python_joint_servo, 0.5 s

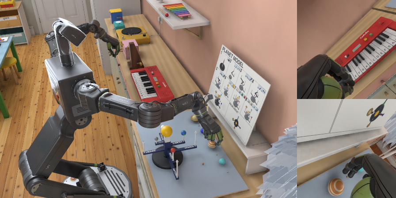R joints 92 65 -104 83 55 -83 101, 511 -528 843, 0 0 -100, 23 -97 0, 52, tips 15 13 124, 24 81 125, 6 80 125, -10 40 66, -21 39 59. L joints 131 86 -110 125 95 -71 16, 390 312 1015, 0 0 -100, -91 42 0, 0, tips 15 -43 124, 24 -51 125, 5 -51 125, -10 -41 61, -22 -40 55. Torso joints 345. Base. Camera -257 -1346 1802, 39 74 -54, 87 -50 -5
right.servo_j([1.601, 1.129, -1.819, 1.442, 0.967, -1.441, 1.763])
right.gripper.move(0.052)
right.move_thumb(0.015, 0.013, 0.124)
right.move_index(0.024, 0.081, 0.125)
right.move_middle(0.006, 0.080, 0.125)
right.move_ring(-0.010, 0.040, 0.066)
right.move_little(-0.021, 0.039, 0.059)
left.servo_j([2.292, 1.505, -1.911, 2.175, 1.659, -1.231, 0.271])
left.gripper.move(0.000)
left.move_thumb(0.015, -0.043, 0.124)
left.move_index(0.024, -0.051, 0.125)
left.move_middle(0.005, -0.051, 0.125)
left.move_ring(-0.010, -0.041, 0.061)
left.move_little(-0.022, -0.040, 0.055)
torso.move(0.345)
base.move(0.000, 0.000, 0.000)

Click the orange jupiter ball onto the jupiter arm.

right.servo_j([1.549, 1.102, -1.822, 1.396, 0.956, -1.392, 1.781])
right.move_little(-0.022, 0.039, 0.059)
left.move_thumb(0.015, -0.045, 0.123)
left.move_index(0.024, -0.049, 0.125)
left.move_middle(0.006, -0.049, 0.124)
left.move_little(-0.021, -0.040, 0.054)
